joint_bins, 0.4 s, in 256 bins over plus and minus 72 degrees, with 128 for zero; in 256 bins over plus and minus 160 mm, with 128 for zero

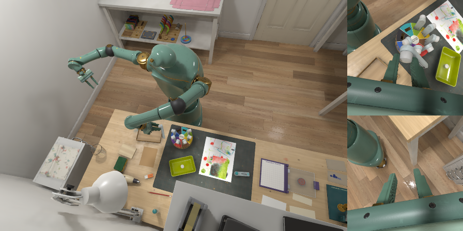R joints 96 87 -72 69 -105 130 39, 437 -553 935, 7 57 -82, 99 -13 0, 34. L joints 136 2 -127 72 -99 143 -38, 490 116 970, -46 45 -77, 59 80 11, 23. Torso joints 188. Base. Camera 788 541 2060, -35 -31 -89, -53 84 -9

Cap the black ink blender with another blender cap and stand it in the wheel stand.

128 128 128 128 128 128 128 78 135 118 130 150 132 126 94 0 128 128 128 128
